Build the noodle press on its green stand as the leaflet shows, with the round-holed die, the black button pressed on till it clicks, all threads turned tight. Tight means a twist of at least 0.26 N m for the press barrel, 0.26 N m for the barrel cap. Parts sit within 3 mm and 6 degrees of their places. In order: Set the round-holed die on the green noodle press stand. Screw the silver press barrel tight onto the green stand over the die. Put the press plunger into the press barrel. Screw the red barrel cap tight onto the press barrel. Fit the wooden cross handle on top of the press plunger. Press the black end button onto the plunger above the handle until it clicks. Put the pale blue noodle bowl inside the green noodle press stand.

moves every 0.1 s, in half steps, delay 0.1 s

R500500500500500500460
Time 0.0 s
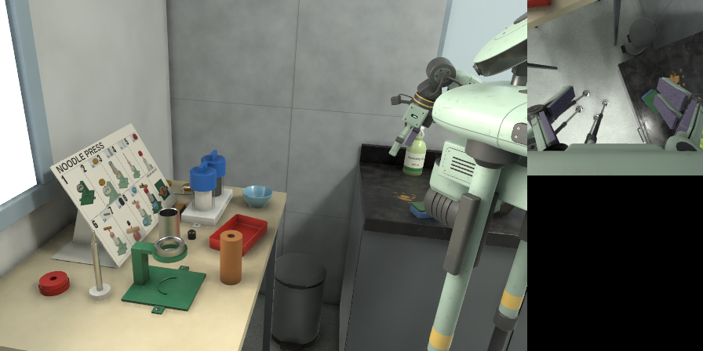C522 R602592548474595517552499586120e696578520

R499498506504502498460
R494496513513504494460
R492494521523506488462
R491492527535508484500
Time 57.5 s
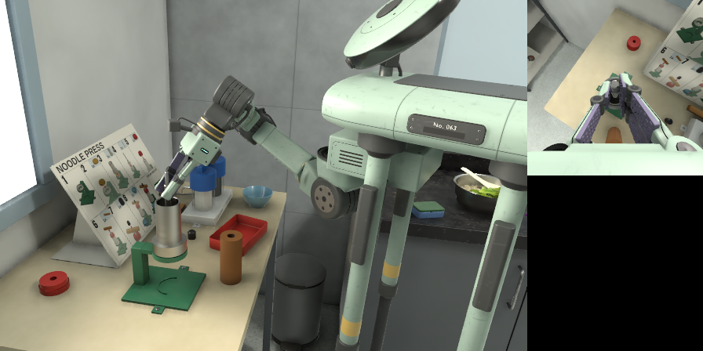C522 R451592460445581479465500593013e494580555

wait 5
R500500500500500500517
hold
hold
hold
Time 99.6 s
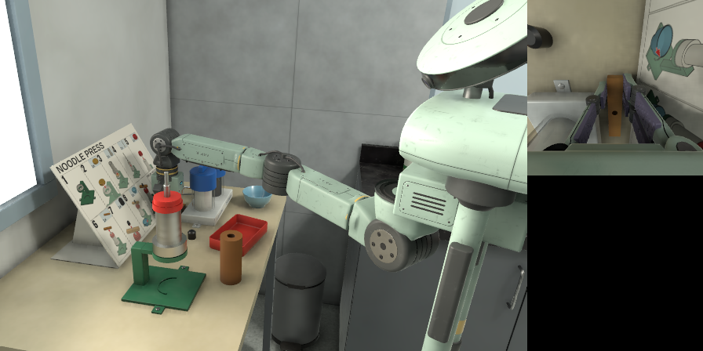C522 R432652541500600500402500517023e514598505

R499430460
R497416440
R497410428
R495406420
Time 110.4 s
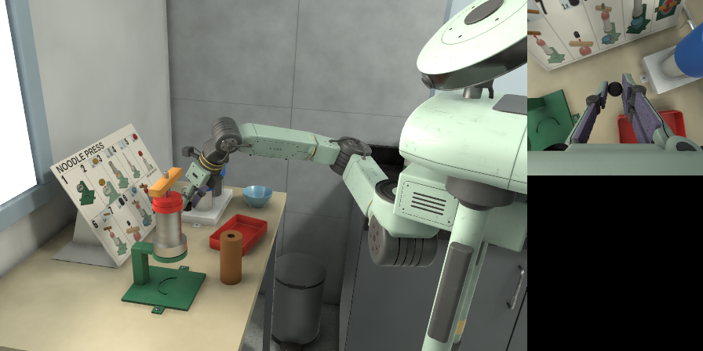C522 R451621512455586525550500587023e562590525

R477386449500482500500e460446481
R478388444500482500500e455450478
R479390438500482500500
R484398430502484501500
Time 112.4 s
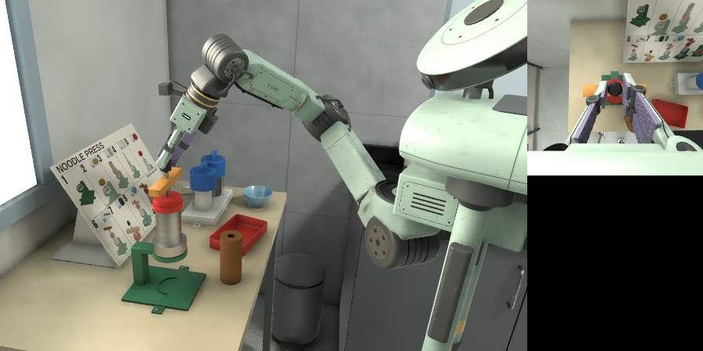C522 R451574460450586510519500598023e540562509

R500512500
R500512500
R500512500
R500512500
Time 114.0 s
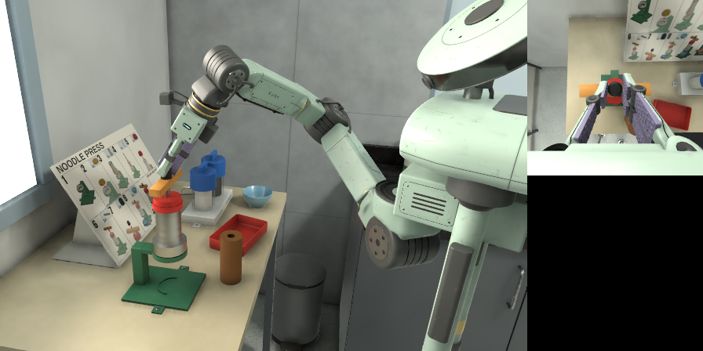C522 R451578460449586510519500598023e541564511

hold
R500502500500500500515
hold
hold
hold
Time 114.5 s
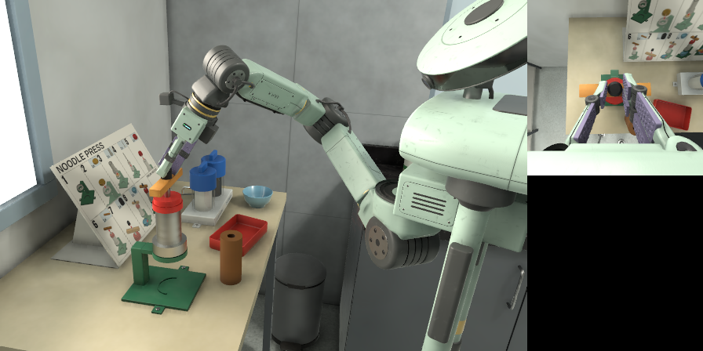C522 R451578460449586510519500598027e541564511

hold
hold
R500490500500500500540
R500470500500500500540
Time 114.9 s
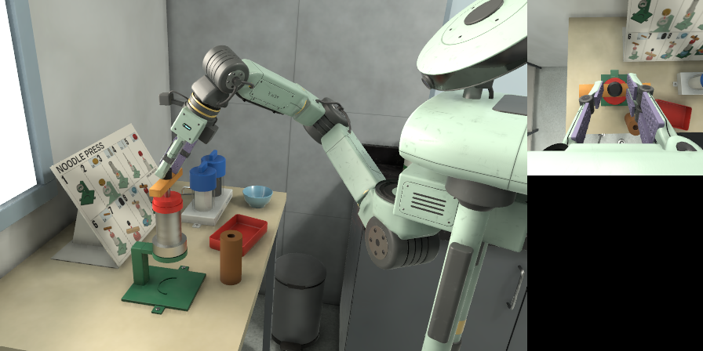C522 R451578460449586510519500598038e541564511

R511460513498500499540
R532466540497504501540
R552486569496510502540
R567506590496514502540e579536543
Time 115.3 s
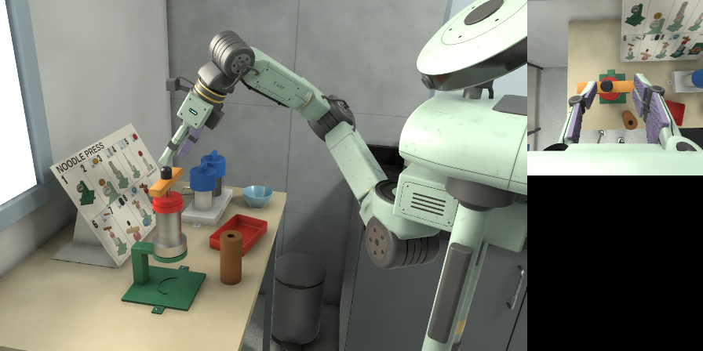C522 R455571465449586510521501598063e544562511

R573522600498518503540e588546544
R571530604502520504540e589548538
R568538604506524501535
R564544602510528499500
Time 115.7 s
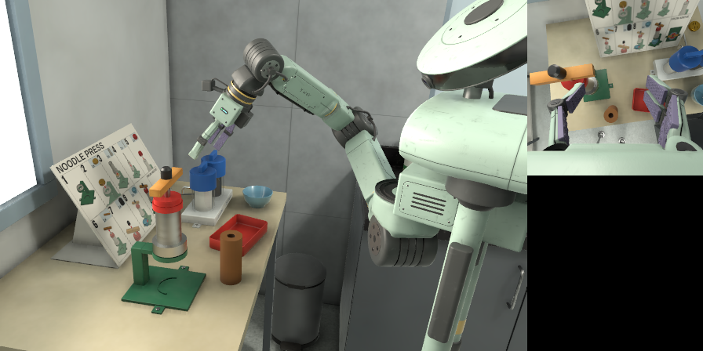C522 R470576486448584516534502594099e562571520

R560550602511530497500
R556554601511530497500e587520503
R550560598510530499500e590508494
R546566598507530500500e580514492
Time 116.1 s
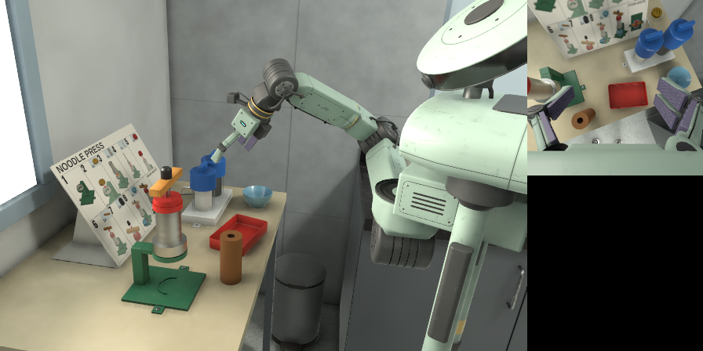C522 R481585505453583531550497586120e580577523

R543572599506530501500e568532496
R539574598510530503500e555540498
R535576596515530509500e551546496
R530578593521528512500
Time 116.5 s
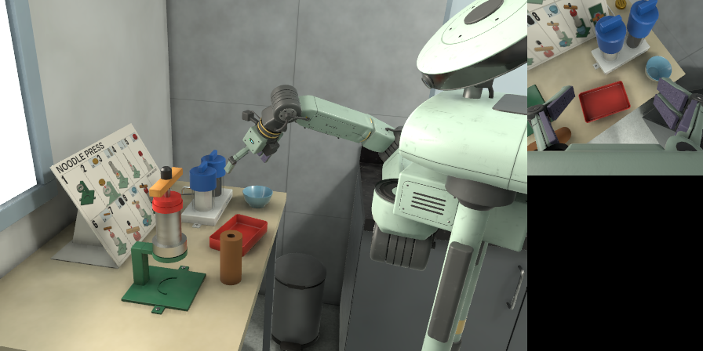C522 R491602528461579547570492571120e595583522

R527578594523524516500
R526580595524522519500
R528580596524520522500
R527576594522518522500
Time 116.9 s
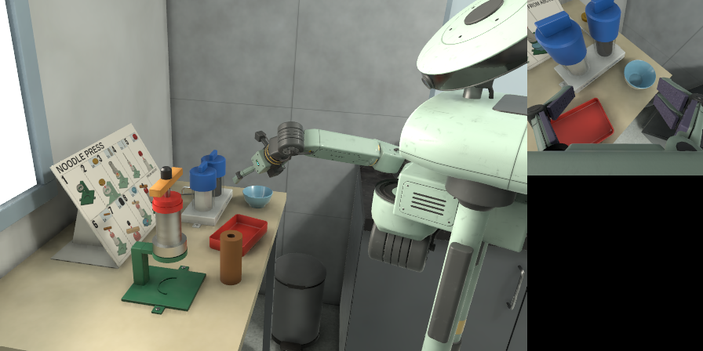C522 R497619549462566565582492556120e606595520

R525570590517514522500
R525564586512510519500
R522550572506506513500
R515532549503504507500
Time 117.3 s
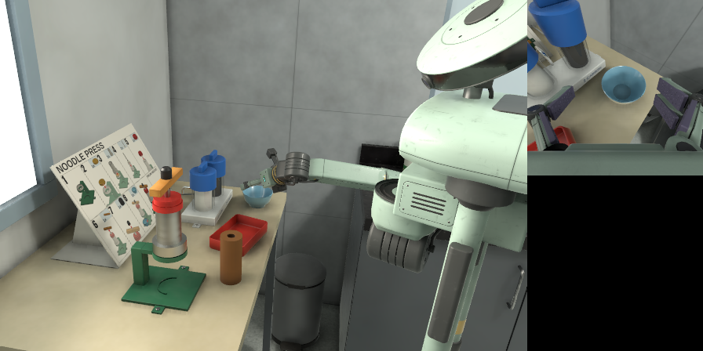C522 R502633567460553575588498548120e615612516

R507518527502502504500
R503508511
hold
hold
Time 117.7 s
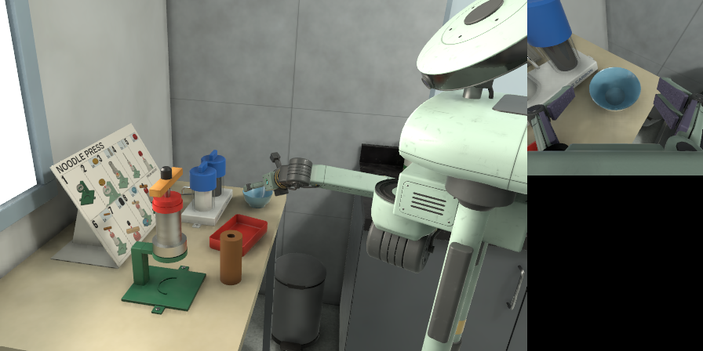C522 R504636572460551576588500547120e617617514

hold
R494512510e493500503
R487524522e487506506
R482538534e481516507
R481542535e479518508
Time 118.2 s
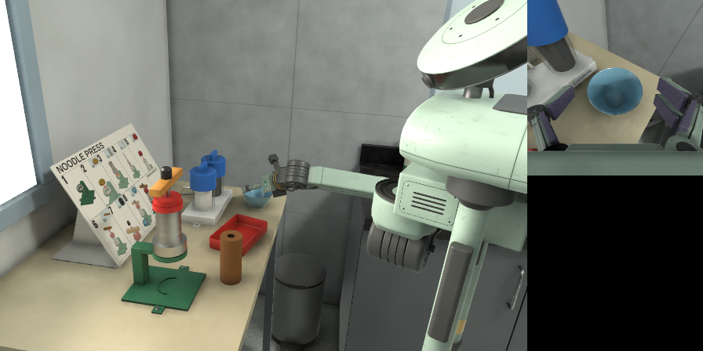C522 R502640575460551576588500547120e616617515

R485534528e482516506
R490520517
R495510509
hold
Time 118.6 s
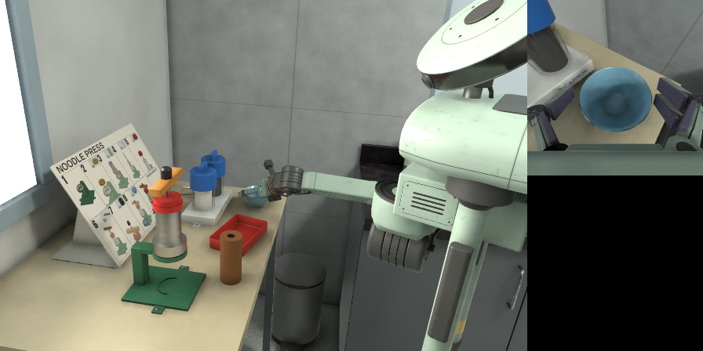C522 R499646580460552576588500547120e612621516

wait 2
R502500501500500500477
hold
R500500500
hold
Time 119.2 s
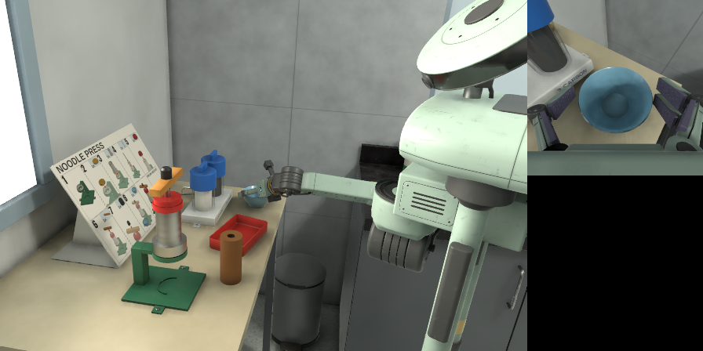C522 R499646581460551576588500547119e612621516

hold
hold
hold
hold
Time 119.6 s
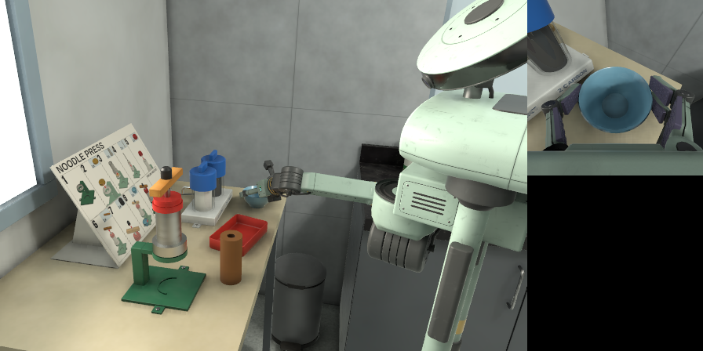C522 R499646580460551576588500547102e612621516

R501490498
R499472497
R499452478
R494440447500498500500
R492432420500496500500e502462504
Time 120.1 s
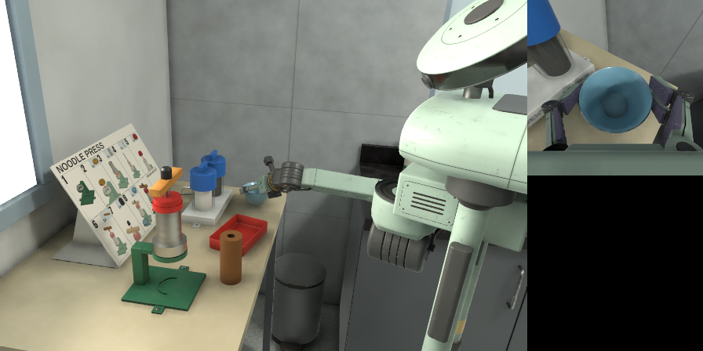C522 R499641579460552576588500547102e612619517

R489432407500494500500e504458505
R486434400500494500500e490460508
R482438395498494499500e486460512
R478440393498492499500e477456514
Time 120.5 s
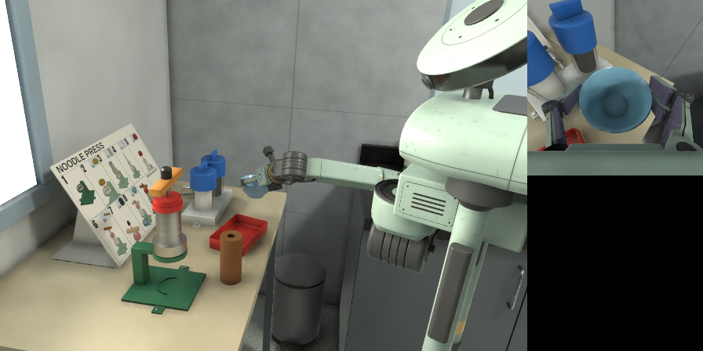C522 R497627560457551574587500550102e612611518

R478442393500492500500
R478442389500492500500
R477446388500492500500
R473448386500490500500
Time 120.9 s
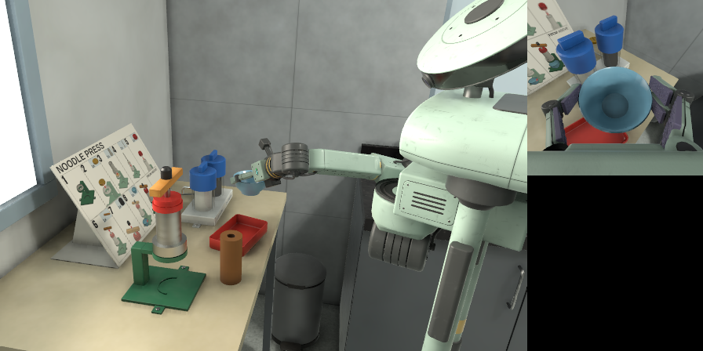C522 R493615538453552572584500554102e606602521

R472452387500490500500
R472456387500490500500e424430510
R473460383500490500500e428394496
R472466380500490500500e430372481
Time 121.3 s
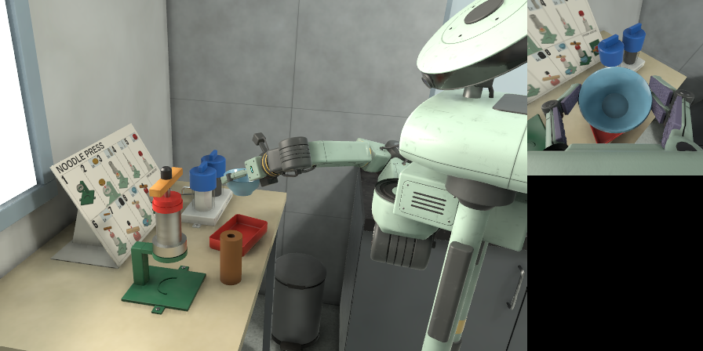C522 R488605514448551568580500560102e591591524

R472472380498490499500e417390475
R470480379498490499500
R470488376500490500500
R470500379500490500500
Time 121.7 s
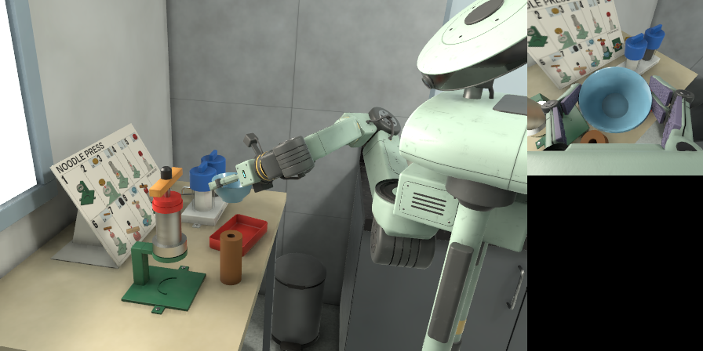C522 R482599489444552565576500565102e573569520

R471514377500490500500e363464457
R473530383498490499500e362476449
R474548388498490499500e370478437
R479566403500492500500e383484434
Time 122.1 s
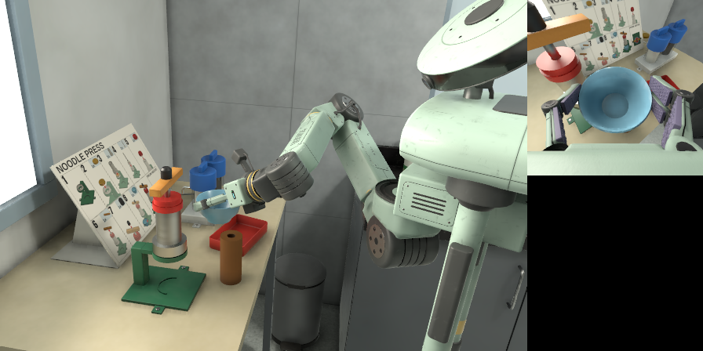C522 R476602464440551561571500570102e545560511

R481588416500492500500
R482602438498492499500
R482610461498492499500
R479608485498492499500
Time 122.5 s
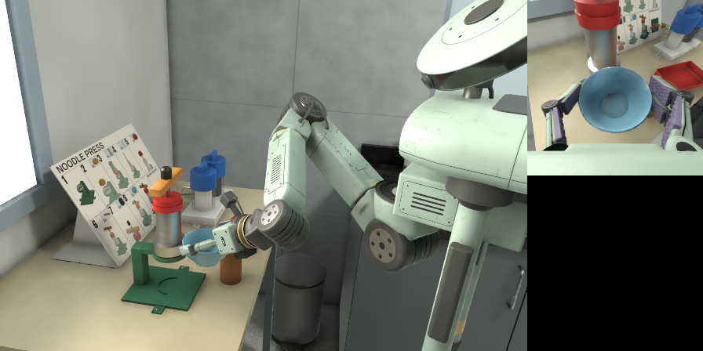C522 R472619447437551558568500574102e522559496

R473596507498494499500
R469572521498496499500
R472540523
R482514517498498499500
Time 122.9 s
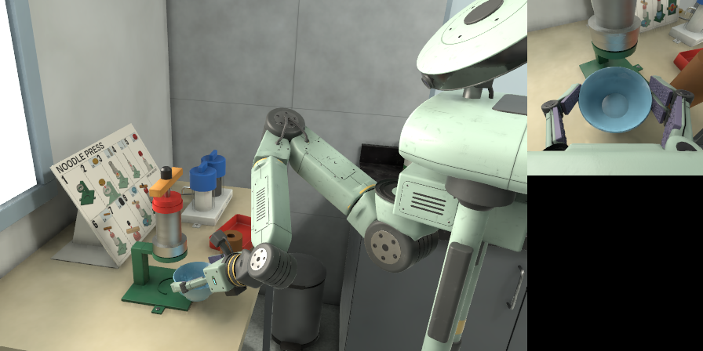C522 R466639447434551556564500576102e513568494

R492502509
hold
hold
hold
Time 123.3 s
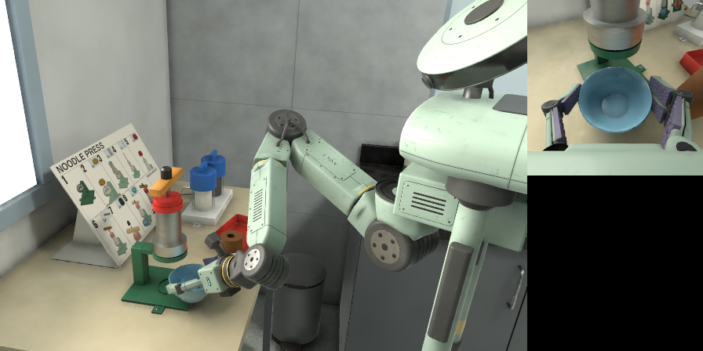C522 R464641449434552555564500577102e514569496

R485502514
R467502527
R456504539
R450504540e524516531
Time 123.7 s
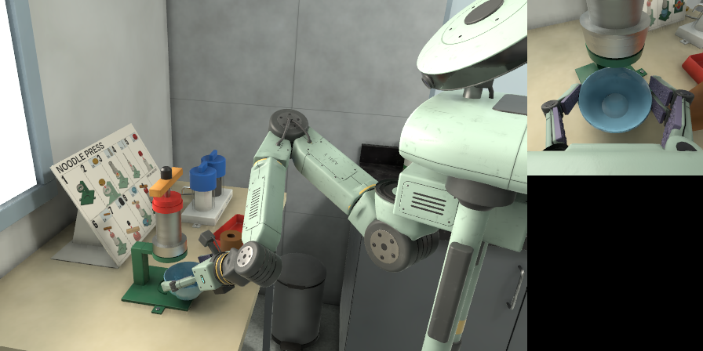C522 R459641452434552555564500577102e516569497

R452506541e521534534
R458508535e516530528
R472512523
R488512509
